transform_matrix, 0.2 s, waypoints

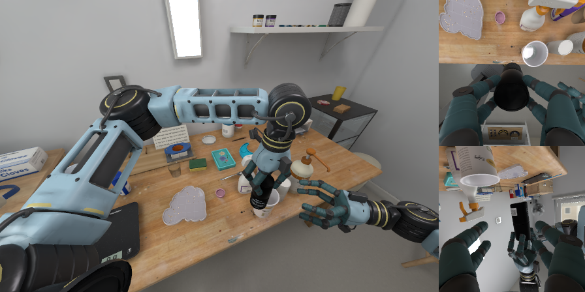R 439 -103 238, -4 99 -14, -99 -2 14, 75, tips 18 -46 131, 19 45 131, -19 45 131, -19 -45 131. L 408 17 288, 0 0 -100, 71 -71 0, 32, tips 19 23 130, 19 -24 131, -19 -25 131, -19 25 131. Base. Head 23 39. Camera 133 32 619, 71 30 -63, 39 -92 0
right matrix: -0.132 -0.990 -0.043 0.439 -0.141 -0.024 0.990 -0.103 -0.981 0.137 -0.137 0.238; gripper: 0.075; thumb: 0.018 -0.046 0.131; index: 0.019 0.045 0.131; middle: -0.019 0.045 0.131; ring: -0.019 -0.045 0.131
left matrix: 0.705 0.709 0.000 0.408 0.709 -0.705 -0.002 0.017 -0.002 0.001 -1.000 0.288; gripper: 0.032; thumb: 0.019 0.023 0.130; index: 0.019 -0.024 0.131; middle: -0.019 -0.025 0.131; ring: -0.019 0.025 0.131
base: 0.000 0.000 0.000
head: 0.400 0.681

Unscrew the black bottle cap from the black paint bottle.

right matrix: -0.010 -0.987 -0.163 0.424 -0.012 -0.163 0.987 -0.073 -1.000 0.012 -0.011 0.218
left matrix: 0.704 0.710 0.001 0.408 0.710 -0.704 -0.003 0.017 -0.001 0.002 -1.000 0.289; gripper: 0.017; thumb: 0.019 -0.001 0.120; index: 0.019 0.013 0.111; middle: -0.019 0.013 0.112; ring: -0.019 -0.013 0.111
head: 0.399 0.681
